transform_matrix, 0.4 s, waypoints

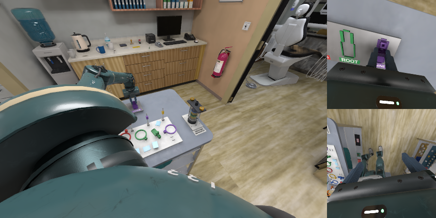R 351 -224 408, 0 0 -100, 0 -100 0, 110. L 365 689 42, 1 0 -100, 94 -34 1, 20. Base. Head 46 44. Camera 86 59 594, 50 52 -69, 72 -69 0
right matrix: 1.000 0.000 0.000 0.351 0.000 -1.000 0.000 -0.224 0.000 0.000 -1.000 0.408; gripper: 0.110
left matrix: 0.340 0.940 0.007 0.365 0.940 -0.340 0.003 0.689 0.005 0.005 -1.000 0.042; gripper: 0.020
base: 0.000 0.000 0.000
head: 0.811 0.767

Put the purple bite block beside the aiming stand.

right matrix: 1.000 0.000 0.000 0.351 0.000 -1.000 0.000 -0.224 0.000 0.000 -1.000 0.409
left matrix: 0.340 0.940 0.007 0.366 0.940 -0.341 0.003 0.689 0.005 0.006 -1.000 0.041; gripper: 0.031
